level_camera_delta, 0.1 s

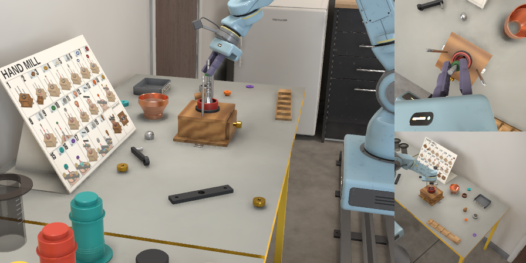R 33 367 1479, -52 81 -26, -44 0 90, 17. Base. Camera 1312, 1 35 94, 100 -2 0

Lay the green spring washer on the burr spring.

R501517500500500500483 B500500500
